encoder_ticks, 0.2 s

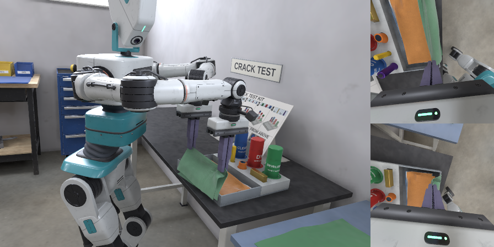R joints 98 39 -94 88 -84 91 97, 511 -206 111, -1 0 -100, -74 -67 1, 3. L joints 100 5 -93 96 -81 86 43, 374 -54 112, 0 0 -100, -74 -67 0, 2. Torso joints 359. Base. Camera 555 -1044 489, -20 94 -28, 97 23 8
3158,2489,974,3054,1091,3082,3156,3,3183,2101,986,3137,1132,3032,2532,2,359,0,0,2048

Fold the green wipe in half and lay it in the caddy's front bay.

3147,2450,972,3007,1083,3071,3146,2,3173,2125,976,3130,1121,3028,2501,2,359,0,0,2048
